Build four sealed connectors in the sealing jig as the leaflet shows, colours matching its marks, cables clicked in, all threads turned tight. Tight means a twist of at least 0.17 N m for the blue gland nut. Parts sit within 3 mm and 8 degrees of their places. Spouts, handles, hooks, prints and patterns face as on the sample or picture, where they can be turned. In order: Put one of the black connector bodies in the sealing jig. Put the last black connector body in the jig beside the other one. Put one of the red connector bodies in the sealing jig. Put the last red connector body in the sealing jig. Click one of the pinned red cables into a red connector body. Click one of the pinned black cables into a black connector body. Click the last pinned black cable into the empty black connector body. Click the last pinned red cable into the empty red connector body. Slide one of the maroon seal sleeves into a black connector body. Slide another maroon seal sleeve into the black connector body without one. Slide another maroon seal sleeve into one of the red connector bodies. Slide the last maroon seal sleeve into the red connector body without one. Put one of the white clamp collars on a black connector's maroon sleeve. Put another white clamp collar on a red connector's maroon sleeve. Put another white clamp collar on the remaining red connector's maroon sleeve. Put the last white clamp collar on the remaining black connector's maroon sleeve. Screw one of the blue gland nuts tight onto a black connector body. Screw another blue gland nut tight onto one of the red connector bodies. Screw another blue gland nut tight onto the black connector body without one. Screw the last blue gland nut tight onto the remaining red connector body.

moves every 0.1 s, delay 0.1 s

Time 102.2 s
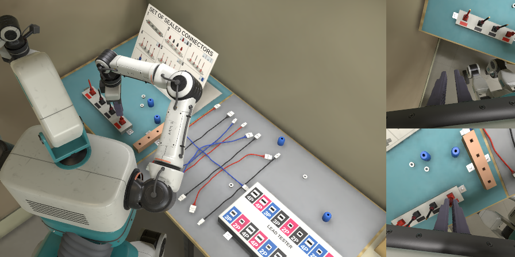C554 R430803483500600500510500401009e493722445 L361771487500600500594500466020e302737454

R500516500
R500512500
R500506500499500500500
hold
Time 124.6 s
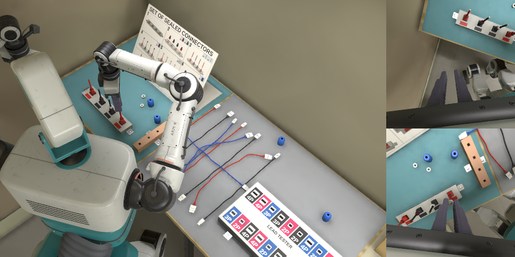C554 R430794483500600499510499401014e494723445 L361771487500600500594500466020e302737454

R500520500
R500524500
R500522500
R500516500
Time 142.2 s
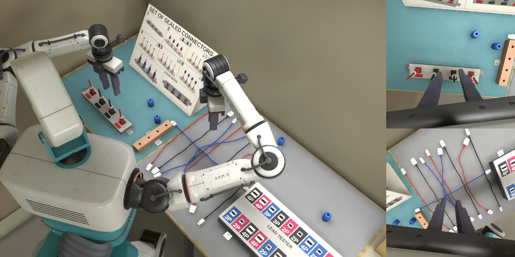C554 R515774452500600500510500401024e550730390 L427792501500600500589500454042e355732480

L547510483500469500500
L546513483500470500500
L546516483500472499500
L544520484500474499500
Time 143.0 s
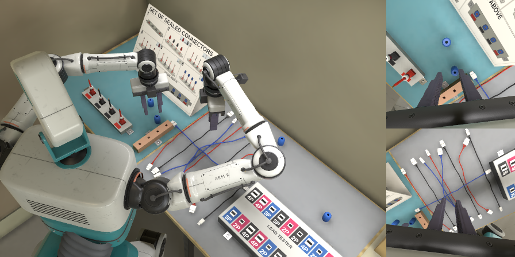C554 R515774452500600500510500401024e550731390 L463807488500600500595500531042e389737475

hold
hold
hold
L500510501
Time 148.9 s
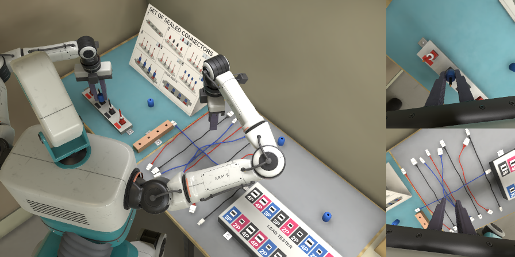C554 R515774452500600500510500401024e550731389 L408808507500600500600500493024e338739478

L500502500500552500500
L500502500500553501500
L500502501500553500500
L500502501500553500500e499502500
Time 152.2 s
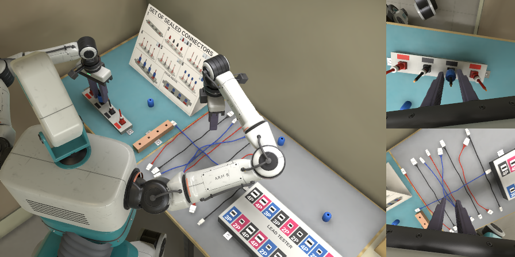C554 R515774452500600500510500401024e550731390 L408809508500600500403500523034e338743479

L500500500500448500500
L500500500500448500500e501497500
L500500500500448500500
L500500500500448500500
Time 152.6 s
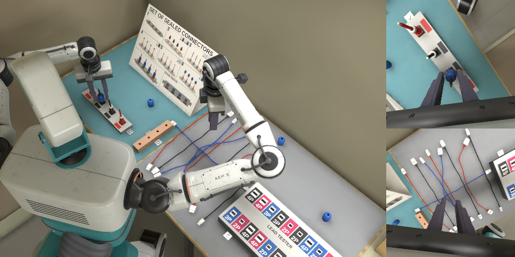C554 R515774452500600500510500401024e550731389 L407809508500600500410500456034e338743479

L500501500500448500500e499496499
L500500500500449500500
L500499500500449500500
L500500500500448500500e501497500
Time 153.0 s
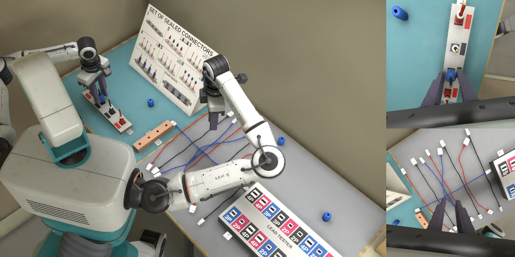C554 R515774452500600500510500401024e550731389 L408809508500600500467500405034e338742479

L500501500500448500500
L500500500500448500500
L500500500500448500500e500495499
L500500500500448499500
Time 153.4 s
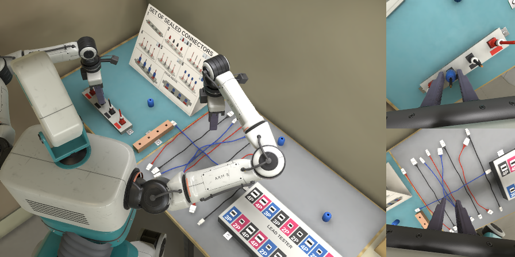C554 R515774452500600500510500401024e550731389 L407809508499600500545500411034e339740478

L500500500500448499500
L500500500500448500500e502496500
L500500500500449500500
L501500499500449500500
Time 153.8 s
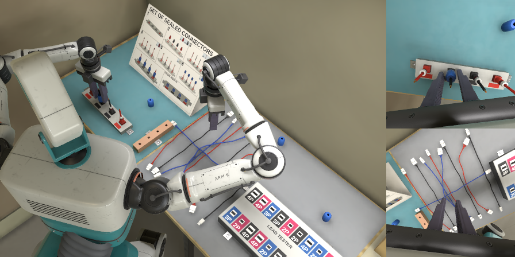C554 R515774452500600500510500401024e550731389 L408809508500600500595501469034e339739478

L500500500500448500500e500495499
L500500500500448500500
L500499500500448499500
L500500500500448499500e500495499
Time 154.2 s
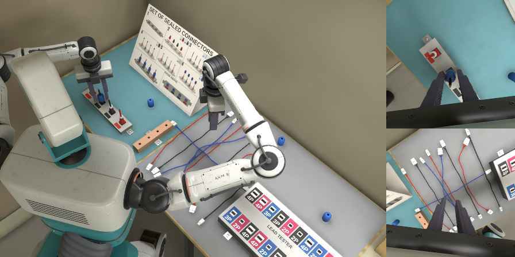C554 R515774452500600500510500401024e550730389 L408809508499600500589500545034e339737478

L500500500500448500500
L500500500500448500500
L500500500500449500500e501495499
L500500500500449499500
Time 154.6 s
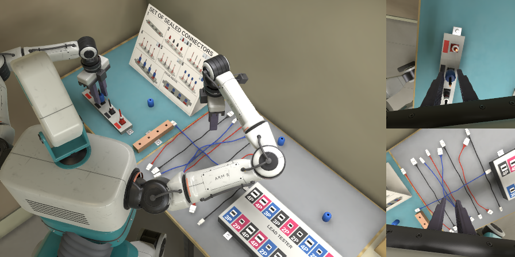C554 R515774452500600500510500401024e550731389 L407809508499600500521500598034e339735478

L500500500500460499500
L499500500500480500500
hold
hold
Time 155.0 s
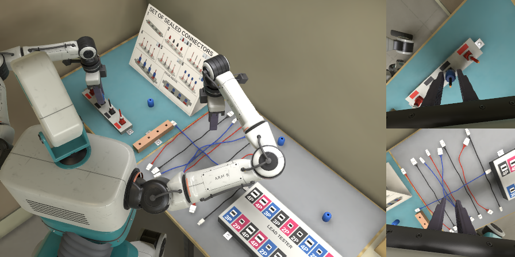C554 R515774452500600500510500401024e550731389 L407809508500600500484500599034e339734477

L501500500500501500482
hold
L500500500
hold
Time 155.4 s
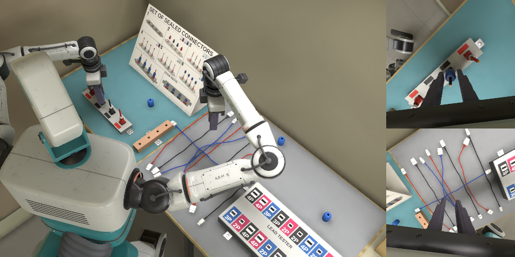C554 R515774452500600500510500401024e550731389 L408809508500600500485500599030e339734477

hold
hold
L500500500500503500500
L500500500500522500500e500500500
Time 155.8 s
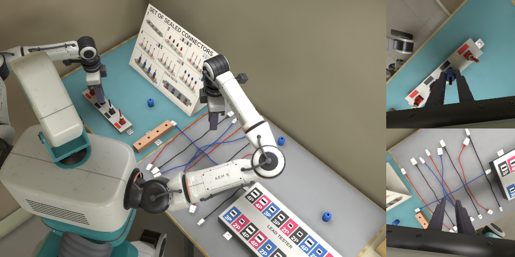C554 R515774452500600500510500401024e550731389 L408809508500600500487500599024e339734477

L500500500500542500500
L500500500500550500500
L500500500500551500500e501503501
L500500501500552500500
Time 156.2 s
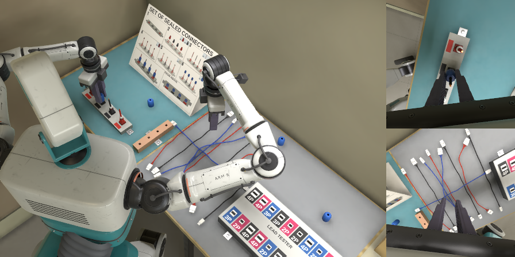C554 R515774452500600500510500401024e550731389 L408809507500600500554500584024e339736478

L500500501501552500500
L500500501501552500500e498503500
L500500501500552500500
L500500501500552500500
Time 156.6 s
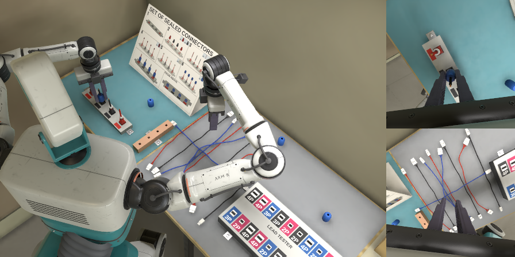C554 R515774452500600500510500401024e550731389 L407809507500600499599500511024e339738478

L500500501501552500500e499501500
L500500501501552500500
L501500501501552500500
L501500501500552500500
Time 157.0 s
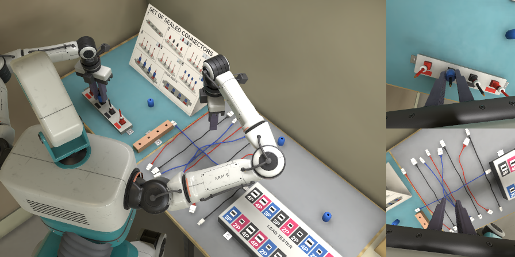C554 R515774452500600500510500401024e550731389 L407809507499600500578500437024e339740478

L501500501500552500500e499503500
L501500500501552499500
L501500500501552499500
L501500500500552500500e500501500
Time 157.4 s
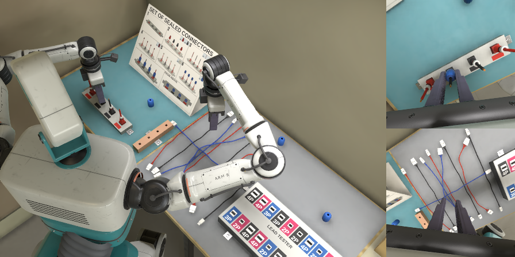C554 R515774452500600500510500401024e550731389 L407809508500600500520500402024e338742478

L501500500500552500500
L501500500500552499500
L501500500500552499500e499502500
L501500500500552500500
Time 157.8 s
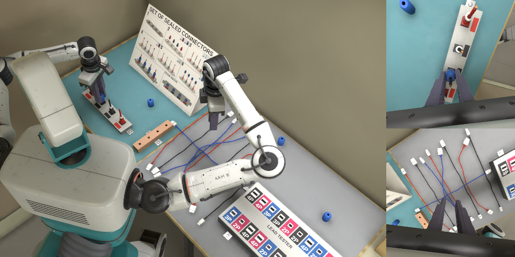C554 R515774452500600500510500401024e550731390 L407809508500600500437500423024e338742479

L501500500500552500500
L500500500500552499500e498503500
L500500500500552499500
L500500500500552500500
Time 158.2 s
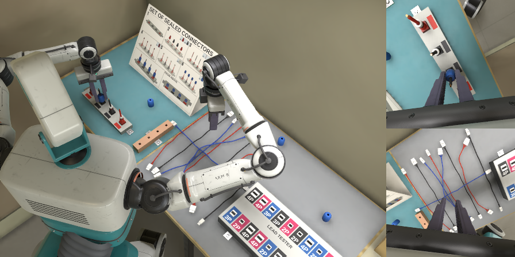C554 R515774452500600500510500401024e550731390 L407809508500600500402500481024e338744479

L500500499500552500500e500500500
L500500499500551500500
L500500500500551500500
L500500500499552500500
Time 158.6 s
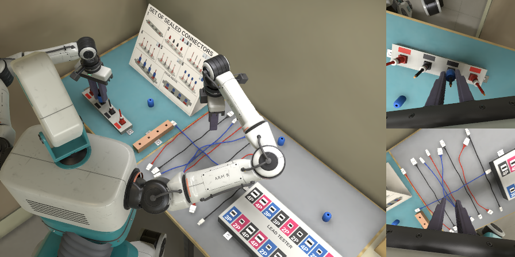C554 R515774452500600500510500401024e550731389 L408809508500600501417500556024e338744479

L500500500499549500500e500500500
L500500500500530500500
hold
L500500500500502500500
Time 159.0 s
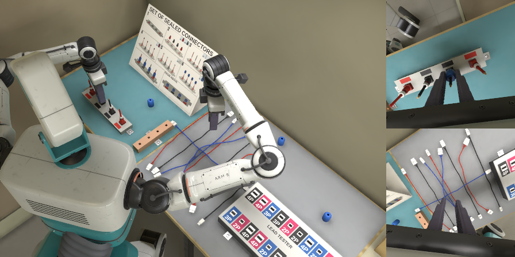C554 R515774452500600500510500401024e550731389 L408809508500600500451500587024e338745479

hold
hold
L500500500500499500510
hold
hold
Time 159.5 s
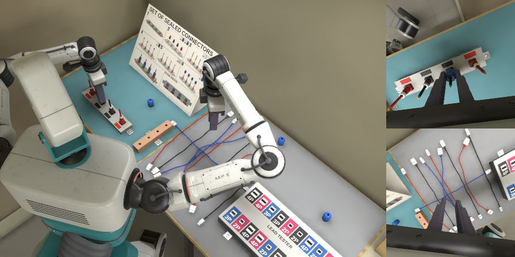C554 R515774452500600500510500401024e550731389 L408809508500600500451500587024e338745479

hold
L500500500500497500500
L500500500500479500500
L500500500500459500500
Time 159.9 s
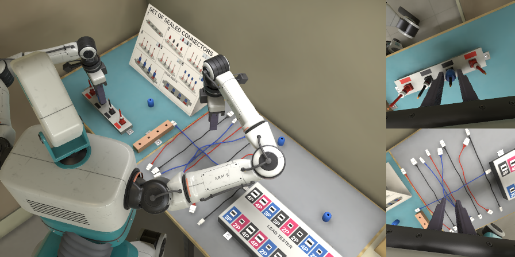C554 R515774452500600500510500401024e550731389 L408809508500600500446500584034e338745479

L500500500500449500500e501497500
L500500500500448500500
L500500500500448500500
L500500500500448500500e501496500
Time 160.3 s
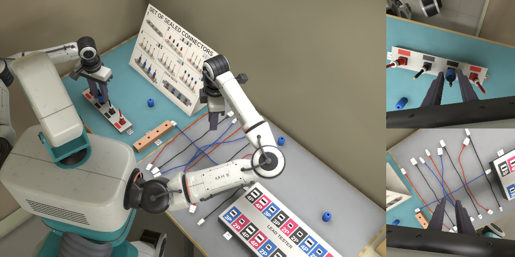C554 R515774452500600500510500401024e550731389 L408809508500600500403500524034e338744479

L500500500500448500500
L500499500500448500500
L499500500500448500500
L499500500500448500500e501497500
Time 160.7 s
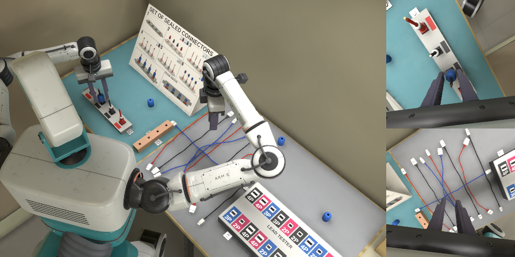C554 R515774452500600500510500401024e550731389 L408809508500600500415500448034e338743479

L500501500500448500500
L501500500500448500500e502495500
L500500500500448500500
L500499500500448500500
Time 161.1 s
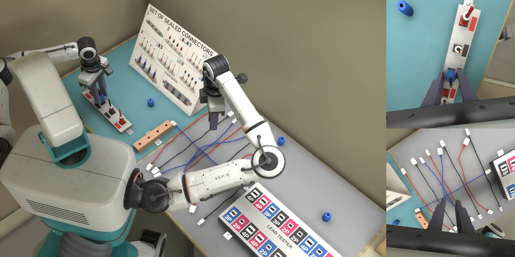C554 R515774452500600500510500401024e550730389 L408809508500600500477500403034e338741479

L500500499500448500500e499496499
L500500500500448500500
L500500500500448500500
L500500500500448500500e500496499
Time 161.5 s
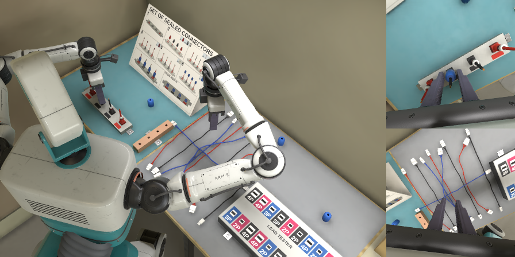C554 R515774452500600500510500401024e550731389 L407809508500600500554501416034e338740478

L500500500500448499500
L500500500500448499500
L500500500499448500500e502496500
L500500500499448500500
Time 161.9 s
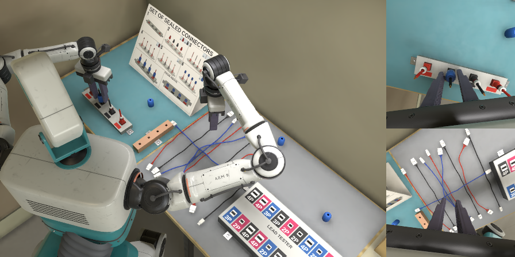C554 R515774452500600500510500401024e550731390 L407809508500600500598500479034e339739478

L500500500500448500500
L500500500500448500500e500494499
L500500500500448500500
L501500500500448500500
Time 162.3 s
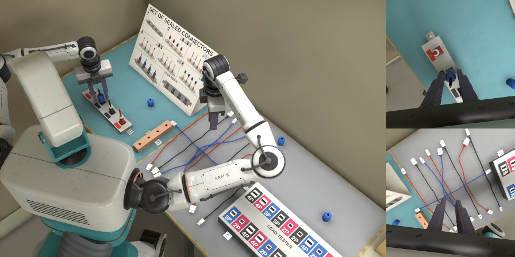C554 R515774452500600500510500401024e550730389 L407809508500600500584500555034e339737478

L500500500500448500500e501495499
L500500500501448500500
L500500500501448500500
L500500500500452500500
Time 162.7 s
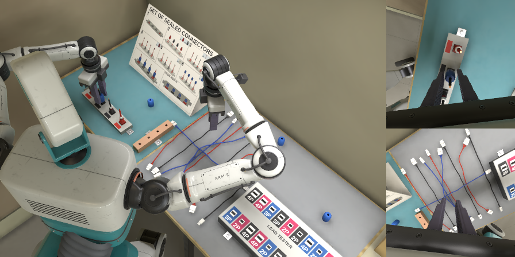C554 R515774452500600500510500401024e550731389 L408809508499600500520500598034e339735478

L500500500500470499500e500495499
hold
L500499500500499500500
hold
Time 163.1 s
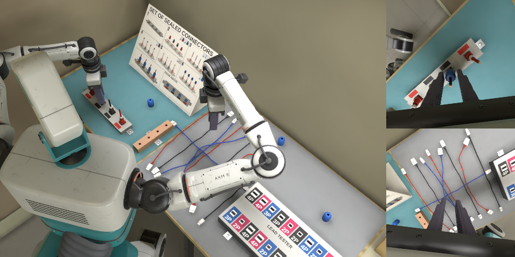C554 R515774452500600500510500401024e550730389 L408809508500600500483500599034e339734477

L500500500500500500483
hold
hold
hold
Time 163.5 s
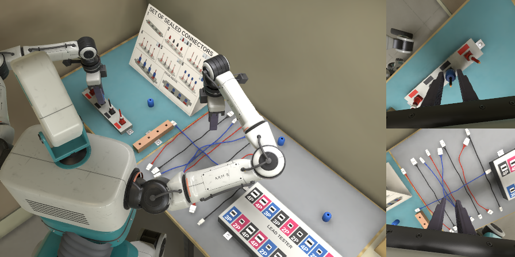C554 R515774452500600500510500401024e550731389 L408809508500600500483500599030e339734477

hold
hold
L500500500500504500500
L500500500500522500492
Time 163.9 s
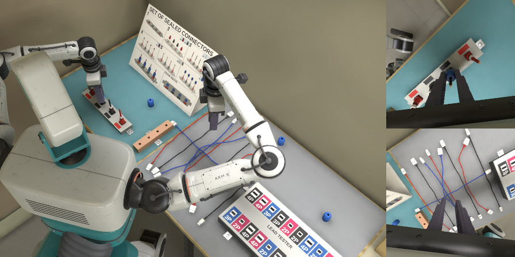C554 R515774452500600500510500401024e550731389 L408809508500600500486500599023e339734477

L500500500500541500500
L500500500500550500500
L500500500500552500500e501503501
L500500501500552500500
